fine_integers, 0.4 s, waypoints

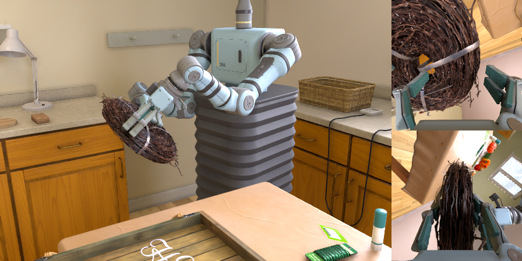R 516 31 192, 43 84 -33, -44 51 74, 57. L 621 108 238, 50 -51 -70, 76 65 7, 112. Camera 1255 1063 567, -65 -71 -29, -73 68 -2
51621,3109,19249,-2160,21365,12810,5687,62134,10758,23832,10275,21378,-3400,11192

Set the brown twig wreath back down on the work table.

51566,3126,19419,-2192,21252,12844,4816,63185,9508,22161,10232,21358,-3329,11184
